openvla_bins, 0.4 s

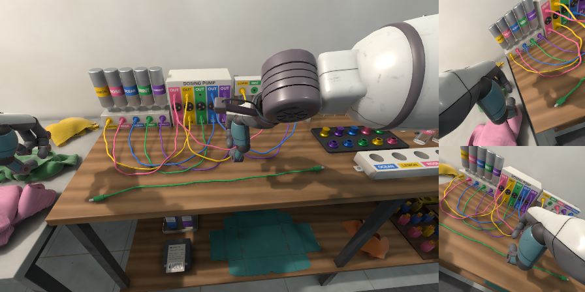R 33 15 517, -16 78 60, -13 -62 77, 5, tips 24 40 133, 26 77 135, 9 54 92. L -436 40 484, 0 79 62, 12 61 -78, 5, tips 24 -40 133, 27 -76 136, 9 -54 93. Base. Head -5 38. Camera 1247, 0 -79 -62

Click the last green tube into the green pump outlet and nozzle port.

169 125 138 128 127 120 11 128 128 128 128 128 128 128 128 128 140 134 129 128 123 124 10 128 128 128 128 128 128 128 128 128 128 128 128 128 128
